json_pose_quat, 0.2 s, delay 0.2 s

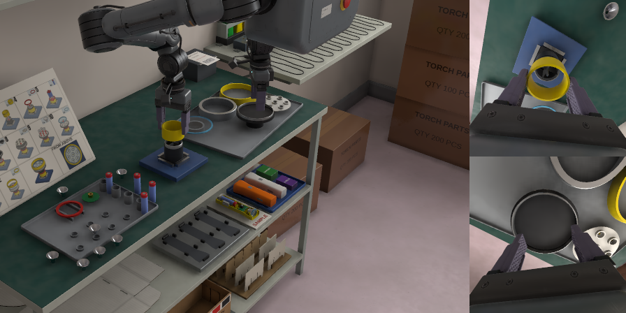R 276 -271 89, -1 0 -100, 69 -72 -1, 78. L 335 100 131, 0 0 -100, 97 26 0, 66. Base. Camera -791 1467 1125, 47 -71 -53, -82 -57 4
{"right": {"position": [0.276, -0.271, 0.089], "rotation": [0.003, -0.928, -0.373, 0.004], "gripper": 0.078}, "left": {"position": [0.335, 0.100, 0.131], "rotation": [0.000, -0.608, -0.794, -0.001], "gripper": 0.066}, "base": [0.000, 0.000, 0.000]}

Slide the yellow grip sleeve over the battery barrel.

{"right": {"position": [0.276, -0.271, 0.090]}, "left": {"position": [0.334, 0.100, 0.099], "rotation": [-0.004, -0.611, -0.792, 0.001], "gripper": 0.061}}
